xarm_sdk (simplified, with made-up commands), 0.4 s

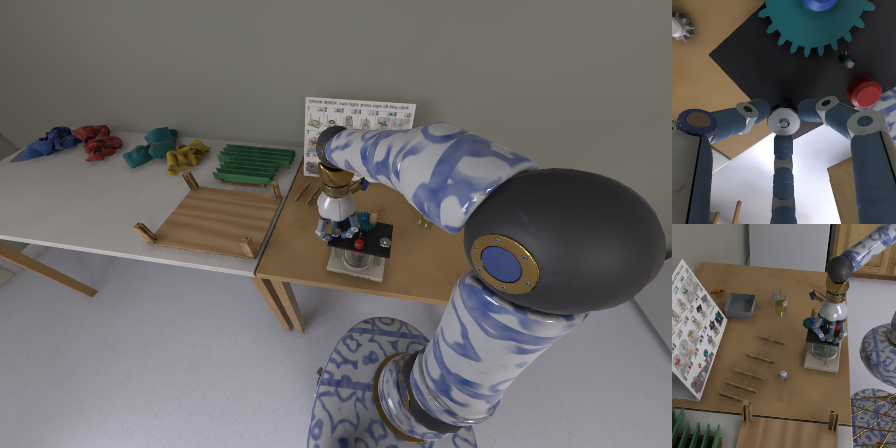R 380 200 147, 0 0 -100, -96 -29 0, 28, tips 0 -22 146, 19 11 146, -19 10 146. Base. Camera 16 160 624, 63 7 -77, 11 -99 0
arm.set_servo_cartesian([380.2, 199.8, 146.7, -179.9, 0.2, -72.9])
arm.set_gripper_position(166)
arm.move_thumb(0.0, -22.1, 146.1)
arm.move_index(18.6, 11.2, 145.9)
arm.move_middle(-19.3, 10.4, 146.0)
base.move(0.0, 0.0, 0.0)

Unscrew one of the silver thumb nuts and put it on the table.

arm.set_servo_cartesian([380.5, 199.4, 146.6, -179.9, 0.2, -120.6])
arm.set_gripper_position(206)
arm.move_thumb(0.0, -24.8, 145.6)
arm.move_index(22.1, 12.8, 146.0)
arm.move_middle(-22.2, 12.8, 146.0)
